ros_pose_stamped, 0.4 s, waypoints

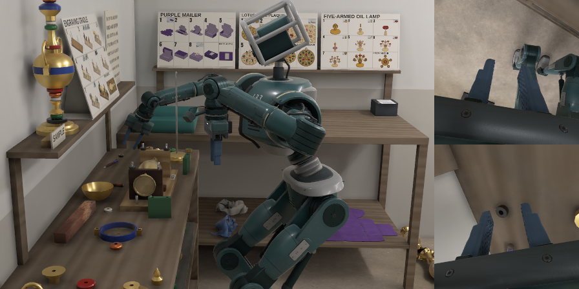R 511 -471 801, 42 -11 -90, -87 23 -43, 38. L 321 321 951, -1 0 -100, 0 -100 0, 32. Base. Camera 681 1903 1420, -22 -94 -25, -98 22 1
right_pose: {position: {x: 0.5108, y: -0.4705, z: 0.8009}, orientation: {x: -0.596, y: 0.772, z: -0.177, w: 0.134}}
right_gripper: {position: 0.0377}
left_pose: {position: {x: 0.3214, y: 0.3214, z: 0.9506}, orientation: {x: -1.000, y: 0.000, z: 0.003, w: 0.002}}
left_gripper: {position: 0.0317}
base: {forward: 0.0000, left: 0.0000, turn_left: 0.000}

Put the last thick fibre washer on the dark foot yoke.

right_pose: {position: {x: 0.5469, y: -0.4626, z: 0.7706}, orientation: {x: -0.614, y: 0.786, z: -0.054, w: 0.043}}
left_pose: {position: {x: 0.3216, y: 0.3217, z: 0.9503}, orientation: {x: -1.000, y: 0.000, z: 0.003, w: 0.002}}
